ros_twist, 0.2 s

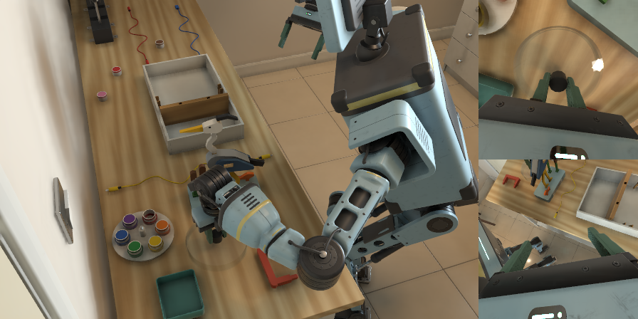R 329 -154 297, 26 58 -77, 90 -43 -2, 110. L 467 404 44, 0 -1 -100, -77 -64 0, 31. Base. Camera 255 1137 1079, 14 -70 -70, -98 -19 0

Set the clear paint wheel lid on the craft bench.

right_twist: {linear: {x: 0.000, y: 0.000, z: 0.000}, angular: {x: 0.00, y: 0.00, z: 0.00}}
right_gripper: {position: 0.110}
left_twist: {linear: {x: -0.001, y: 0.000, z: -0.004}, angular: {x: 0.00, y: 0.00, z: 0.00}}
left_gripper: {position: 0.050}
cmd_vel: {linear: {x: 0.000, y: 0.000}, angular: {z: 0.00}}
